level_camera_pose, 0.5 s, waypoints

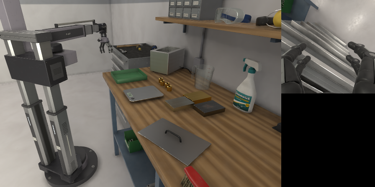R -359 435 1921, 11 99 -11, -83 15 54, 96, tips 18 -58 147, 18 54 147, -18 54 147, -18 -54 147. Camera 1411, 0 43 90, 100 0 0
R410609730511599489417515554096t500500500i500500500m500500500r500500500

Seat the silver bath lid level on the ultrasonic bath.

R434605690526592471435539565061t500515500i500478500m500478500r500522500
